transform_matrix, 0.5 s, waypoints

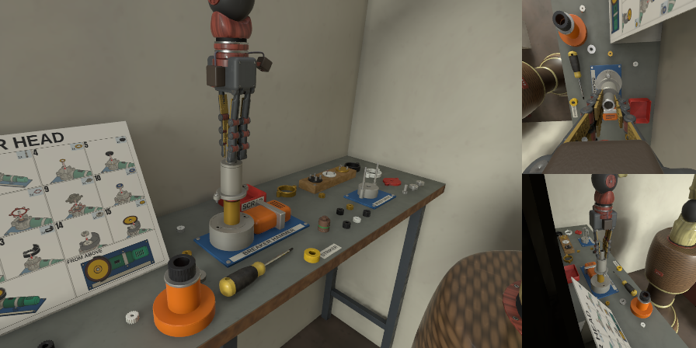R 597 -110 218, 0 0 -100, 96 -26 0, 22. Camera 212 401 411, 49 -80 -36, -85 -53 3
matrix: 0.263 0.965 -0.002 0.597 0.965 -0.263 0.000 -0.110 0.000 -0.002 -1.000 0.218; gripper: 0.022

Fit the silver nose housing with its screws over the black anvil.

matrix: 0.263 0.965 0.000 0.597 0.965 -0.263 0.000 -0.111 0.001 0.000 -1.000 0.172; gripper: 0.010
